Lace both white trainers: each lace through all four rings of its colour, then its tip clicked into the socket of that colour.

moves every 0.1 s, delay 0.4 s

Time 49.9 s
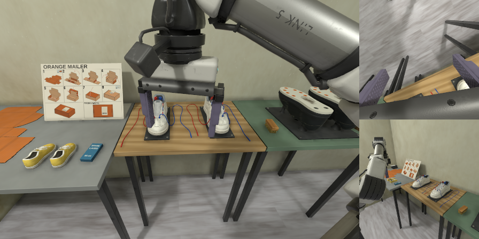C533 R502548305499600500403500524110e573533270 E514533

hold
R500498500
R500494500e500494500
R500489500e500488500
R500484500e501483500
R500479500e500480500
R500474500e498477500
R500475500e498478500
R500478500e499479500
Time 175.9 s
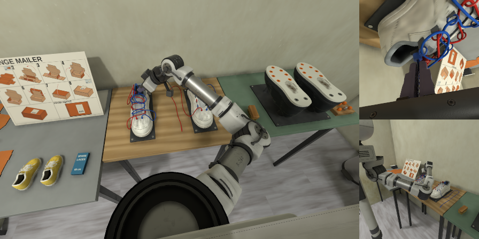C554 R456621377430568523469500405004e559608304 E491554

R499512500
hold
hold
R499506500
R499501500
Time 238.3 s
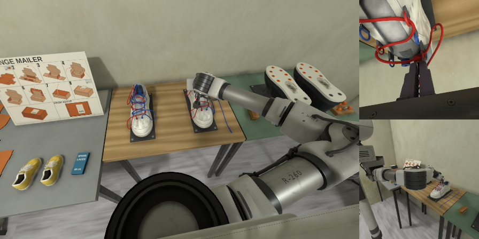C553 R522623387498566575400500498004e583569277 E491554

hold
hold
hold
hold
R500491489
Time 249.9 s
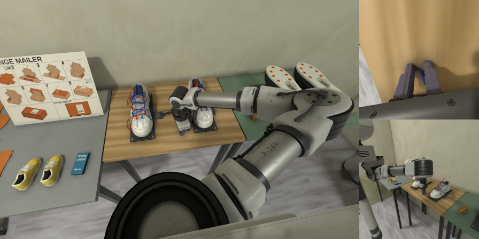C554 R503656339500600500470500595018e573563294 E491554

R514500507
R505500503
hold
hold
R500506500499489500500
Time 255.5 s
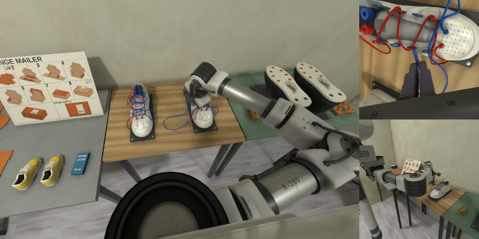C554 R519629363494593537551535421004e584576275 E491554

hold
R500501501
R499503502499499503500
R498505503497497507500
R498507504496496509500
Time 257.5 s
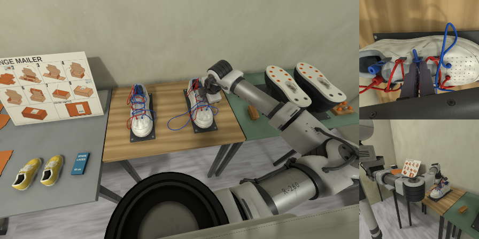C554 R532633370494593537529537412004e585580273 E491554

R503491497
R505495499
R504498500500500500503
hold
hold
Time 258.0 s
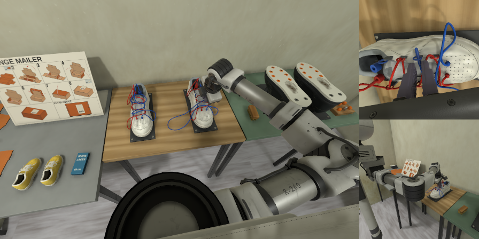C554 R532631370494593537529537412010e585579273 E491554

hold
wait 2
R510500503497499509500
R519502506494498518500
R517508507494496518500
R506514507496495514500
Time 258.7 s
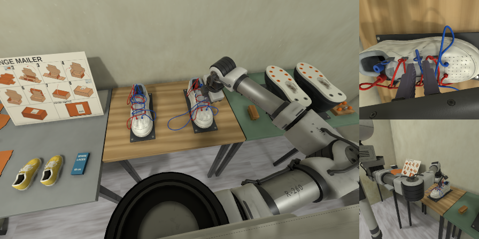C554 R533629369494593537529537412013e585578272 E491554

R499513506498497508500
R497510503
R498505501
R499501500500500499487
hold
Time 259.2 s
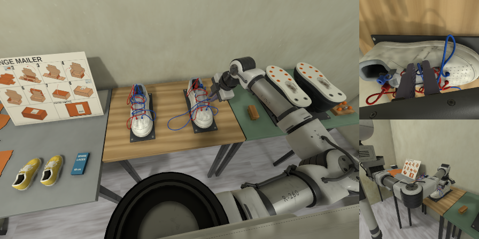C554 R539632372471591530525537411013e585587270 E491554

R500500500
hold
hold
hold
R510498501501507493500
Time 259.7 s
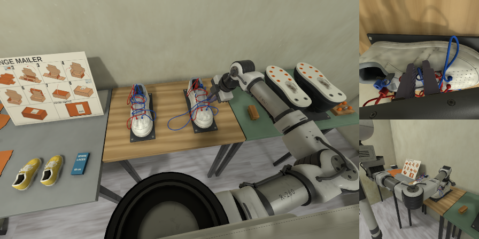C554 R538635373469591529525537411008e585589271 E491554

R522496501501514485500
R531498493496517485500
R536503483491517489500
R534511470488514494500
R528516461487509497500
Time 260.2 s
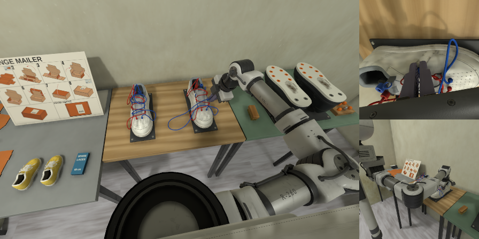C554 R541634373477592531522536409004e585587271 E491554

R520520455487504498500
R515522453488502498500
R512524454489500498500
R511524461490500499500
R507521487493500499500
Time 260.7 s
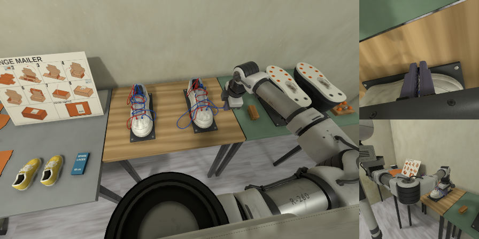C554 R557639359497599516504516401004e587578266 E491554

R503518512
R501516520
R501513515500500500514
R500508507
hold
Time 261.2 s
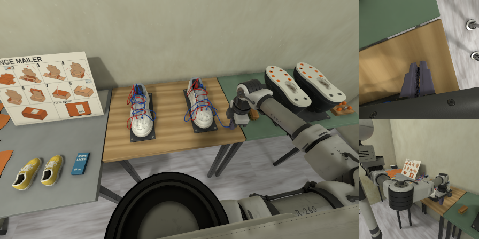C554 R562651344500600500503500400004e589579257 E491554

R500500501
hold
hold
R499499500
R495495500
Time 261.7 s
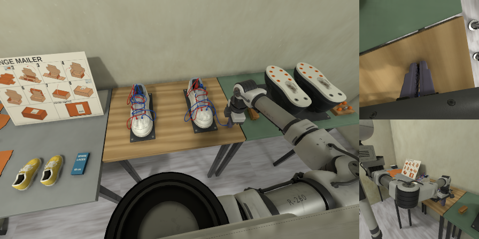C554 R562656349500600500503500400011e587582264 E491554

R491491500
R484493502
R479498503e498503508
R485500503
hold
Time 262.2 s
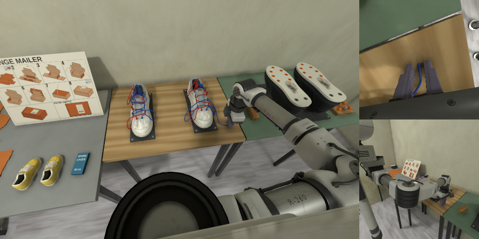C554 R561654349500600500503500400018e587582264 E491554

hold
hold
hold
hold
hold
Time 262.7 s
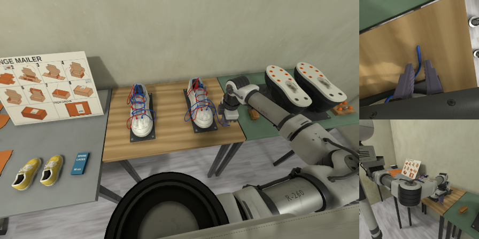C554 R555653350500600500503500400018e587581267 E491554

R500507499500506500500
R501512499500511500482
R501509499500509500500
R501503500
hold
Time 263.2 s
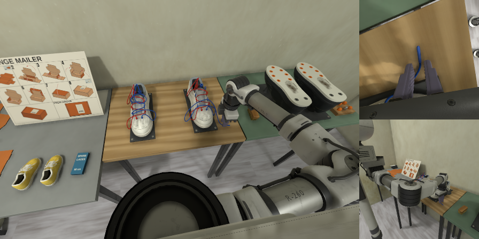C554 R555653350500600500502500400018e587581267 E491554

hold
hold
hold
hold
R504485500
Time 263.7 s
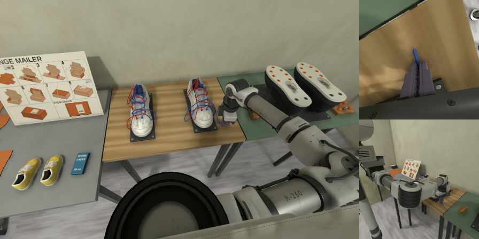C554 R555656350500600500492500400004e586583267 E491554

R509467501500499499500
R514451502502497497500
R518444503503495494500
R523440504505492492500
R525438504506491490500
R526437504507491489500e499469485
R526438504508491488500
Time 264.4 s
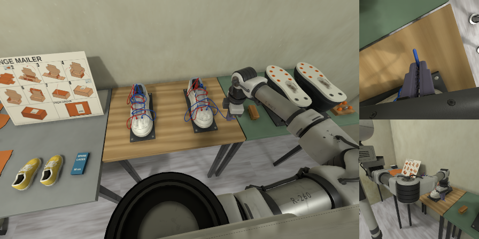C554 R560641350503600502495502400004e587576265 E491554

R526439504508491488500
R526438504509492487500
R526437505509492487500
R526438505510492488500
R526439504510493488500
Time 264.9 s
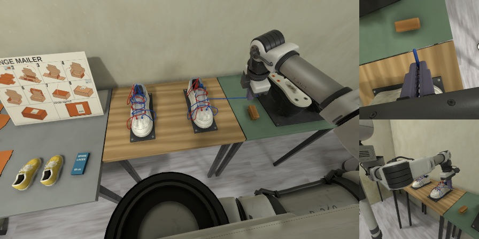C554 R573608352521596516513514402004e587559258 E491554

R524443503510494488500
R518455503508495490500
R513470503506497493500
R509481502504498496500
R505489501503497498500
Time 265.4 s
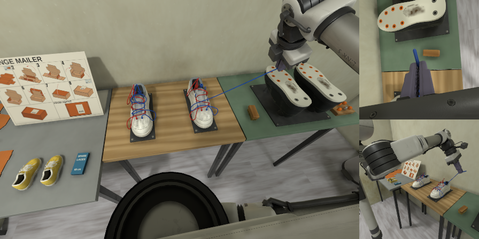C554 R587575355539585537531526408004e584545248 E491554

R498502503501491498500
R490518506499481498500
R481536509497467497500
R474548511495456496500
R470554513494451493500
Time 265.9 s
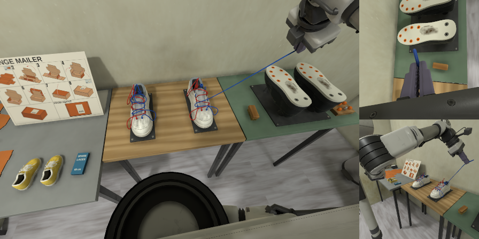C554 R592562356543577547540530413004e583542244 E491554

R468556514492449490500
R467556514491449488500
R468555514490450485500
R469555513490451482500
R468554513491451479500
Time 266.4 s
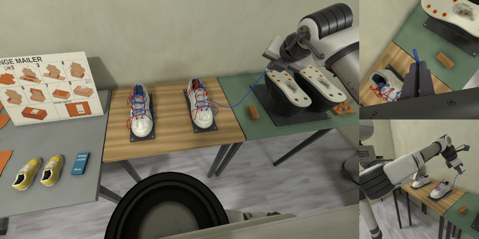C554 R580584361511579561589519459004e588560240 E491554

R467552513492452476500
R465547512494454475500
R459533509498456477500
R454518507501458480500
R454507505502465485500
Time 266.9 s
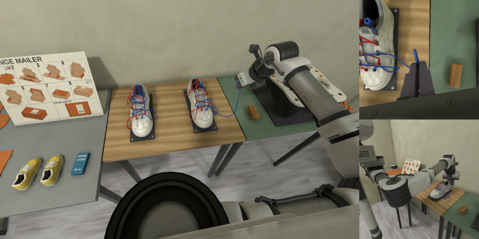C554 R563613369489589544588488546004e589574254 E491554

R457503504502472489500e493499522
R464501503502479493500
R471499502501485496500
R483499501
R494499500500498500500
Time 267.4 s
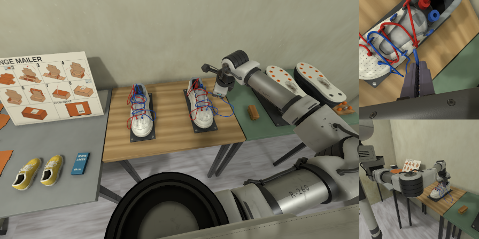C554 R540626373494593537526466590004e586573270 E491554

R500500500
R501500500500500500500
R500501501
R501505502500502496500
R501508502500503493500
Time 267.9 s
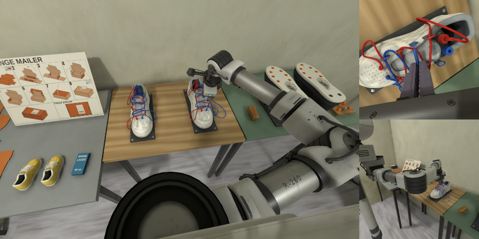C554 R530627374492593537507464593004e584573276 E491554

R500509503499503492500
R500507503499503492500
R499504503500501495500
R497502502501499498500
R493501501500497501500
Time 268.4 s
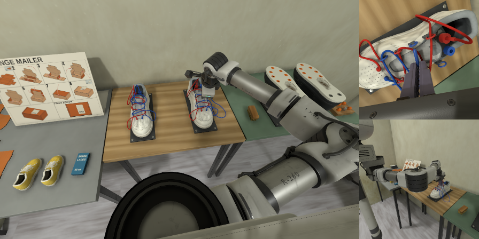C554 R530629374499593537507463593004e583572278 E491554

R489500501500494502500
R488500502500493505500
R489501501500493506500
R493501501500495506500
R495500500501497504510
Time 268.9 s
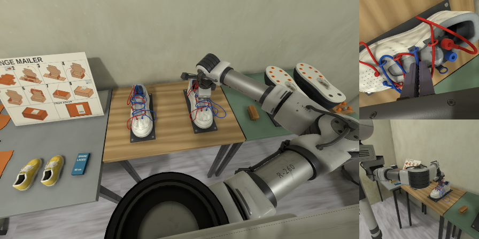C554 R528631375503593536504463593004e581570282 E491554

R498500500500499502506
hold
hold
hold
hold
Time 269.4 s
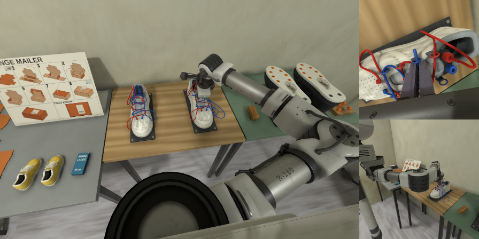C554 R524631376492593537498463593004e581574281 E491554

hold
hold
R500499500
R501494498
R501490496500500500503
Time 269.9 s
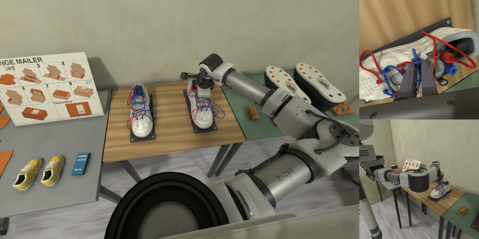C554 R524631376492593537498463593009e581574282 E491554

R499491496
R496495498
R496498499
hold
hold
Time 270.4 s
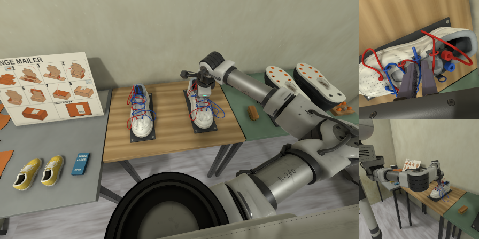C554 R524628375492593537498463593011e582573281 E491554

hold
hold
hold
R489499499502498489500
R479500498503496478500
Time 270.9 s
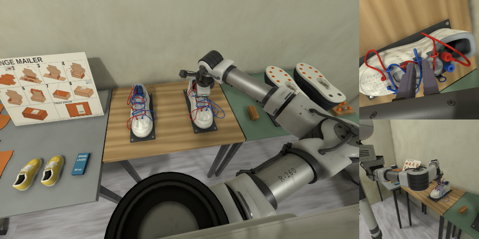C554 R523628374492593536498463593012e582572281 E491554

R481507501502498478500
R491513505502503484500
R499513505502503492500
R502509504
R502505502500500500500
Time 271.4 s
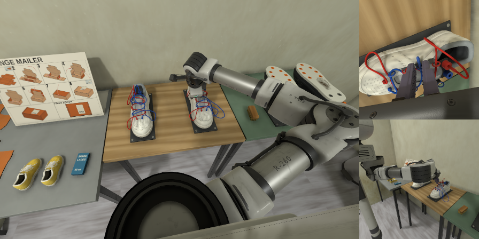C554 R518628374509592539488462592012e578566287 E491554

R501502501500500500488
hold
hold
hold
hold
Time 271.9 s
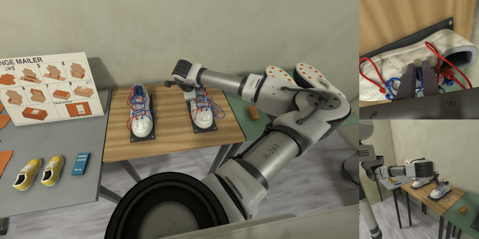C554 R517633376519590540487462592012e573564295 E491554

hold
hold
hold
R491498498497496508500
R481497494494492515500
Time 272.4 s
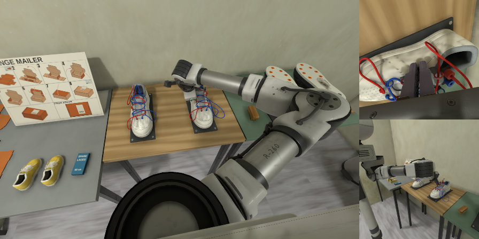C554 R517633376519590540487462592004e573564295 E491554

R475500485491488514500
R473505475488487509500
R478511465487488503500
R486516458487491499500
R495519454489495497500e505505493
R502520453490498498500
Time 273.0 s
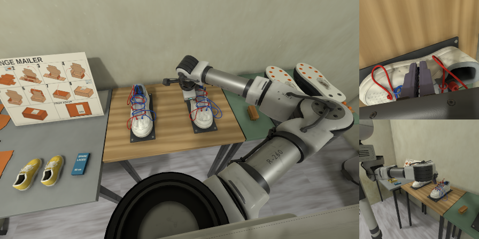C554 R509633371499595532480469593004e575568292 E491554

R506521453491500498500
R507521454491500498500
R505522458492500499500
R503523466492500499500
R498520490
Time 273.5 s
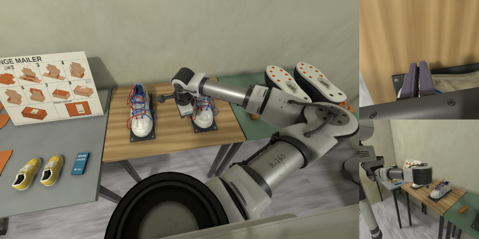C554 R505641348498599512469488594004e577569289 E491554

R494516513
R494514518
R496512512500500500514
R498507506
hold
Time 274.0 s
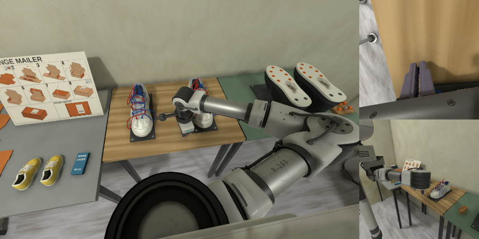C554 R506652334500600500469500595004e580573285 E491554

hold
hold
hold
R501501502
R504497503
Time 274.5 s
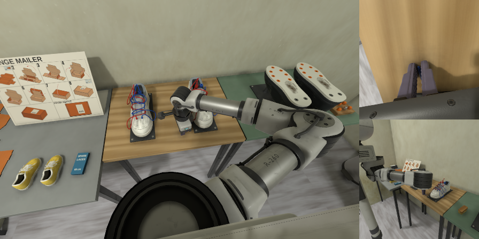C554 R504656339500600500469500595016e577576290 E491554

R508493504
R514493507
R517496509
R512499507
hold
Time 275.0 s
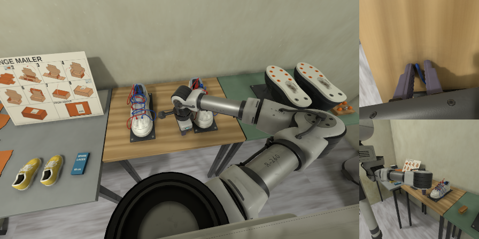C554 R505655339500600500469500595018e577575289 E491554

hold
hold
hold
R500500498500494500500
R500501496500488500500
R501506497500490500500
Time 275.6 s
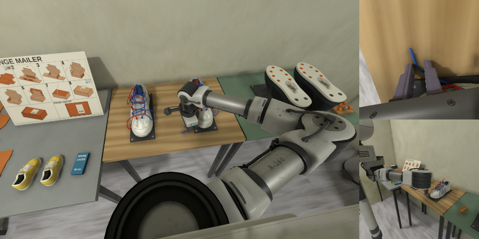C554 R510653342500600500469500595018e579574287 E491554

R501510499e500507500
R500508500e501509501
Re500503500
R500503500499500500482
hold
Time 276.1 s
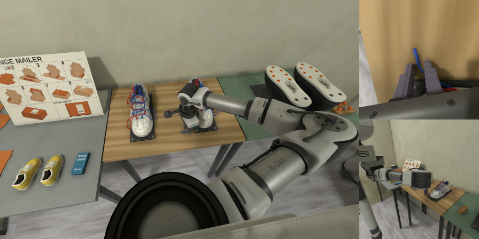C554 R510654341500600500458500591018e579573286 E491554

R500504500
hold
hold
hold
hold
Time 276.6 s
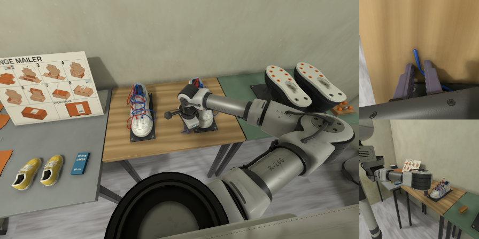C554 R511656341500600500458500591018e579575286 E491554

hold
R496485499500501500500
R490464499500502501500
R484445501501504505500
R479437503502508510500
R476433506502511515500e504489490
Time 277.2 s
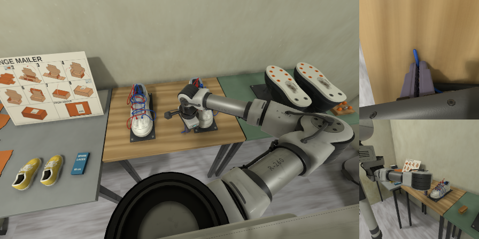C554 R510655341499600500458500591004e579575286 E491554

R474431508503512518500e505494489
R474430509504512520500
R475430509505511520500
R474430509506510521500
R474431509507510521500
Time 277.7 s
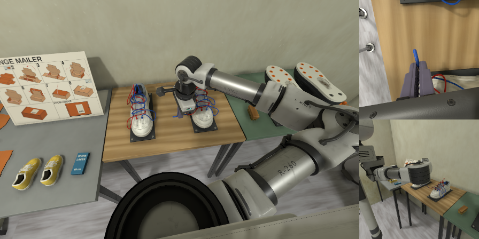C554 R501624343484599504471491595004e580566284 E491554

R478439509507509519500
R482450507506507516500
R488466505504504511500
R493482503502504507500
R500502506501514504500
